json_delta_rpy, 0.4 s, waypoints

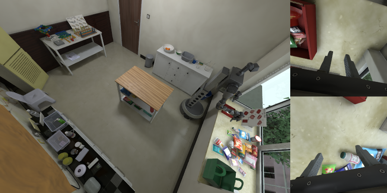R 542 -233 739, 29 1 -96, 79 57 24, 89. L 463 236 737, 30 -2 -95, -1 100 -3, 32. Base. Camera -522 -1715 2180, -24 50 -83, 80 59 12

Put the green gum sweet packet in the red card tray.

{"right": {"position": {"x": 33.8, "y": -137.5, "z": -16.2}, "rotation": {"roll": -0.1, "pitch": 12.8, "yaw": -22.9}}, "left": {"position": {"x": 0.1, "y": 0.0, "z": -0.1}}, "base": {"forward": 0.1, "left": 0.0, "turn_left": 0.0}}
